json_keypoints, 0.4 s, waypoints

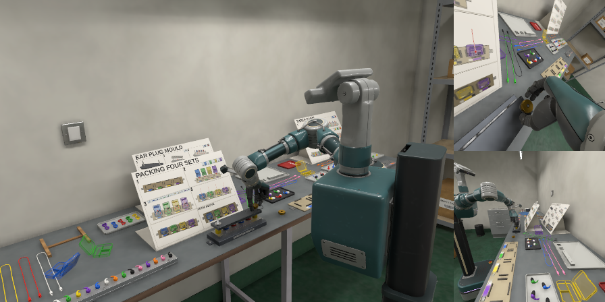R 499 -224 83, 1 0 -100, 11 -99 0, 37, tips 15 20 124, 24 72 125, 6 73 125, -10 40 64, -22 39 58. Base. Camera -186 807 668, 60 -75 -27, -79 -61 -5
{"arm": {"points": [497.8, -223.8, 203.4, 496.1, -195.7, 83.3, 502.2, -252.5, 83.5], "thumb": [15.1, 20.4, 124.2], "index": [23.6, 72.5, 125.2], "middle": [6.2, 72.7, 125.0], "ring": [-10.2, 40.3, 64.1], "little": [-21.7, 39.4, 58.3]}, "base": [0.0, 0.0, 0.000]}

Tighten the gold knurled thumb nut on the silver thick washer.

{"arm": {"points": [498.1, -225.0, 202.7, 476.1, -208.8, 82.4, 522.6, -241.9, 83.0], "thumb": [15.0, 20.0, 124.5], "index": [23.6, 72.6, 125.2], "middle": [6.2, 72.8, 124.9], "ring": [-10.2, 40.4, 65.4], "little": [-21.4, 39.4, 58.5]}, "base": [-0.1, 0.0, 0.000]}
